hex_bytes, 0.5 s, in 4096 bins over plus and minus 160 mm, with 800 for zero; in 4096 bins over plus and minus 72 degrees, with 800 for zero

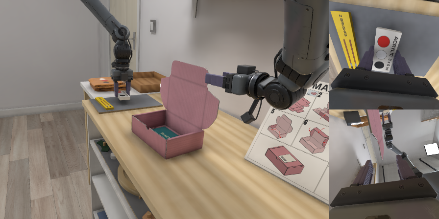R 167 148 711, -55 7 83, -83 0 -55, 60. L -190 352 1170, 0 100 0, 91 0 41, 48. Base. Camera 402, 2 34 94, 100 -6 0

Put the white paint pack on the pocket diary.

8008008008008008005CA56779F5E97DB8067AE988800800800
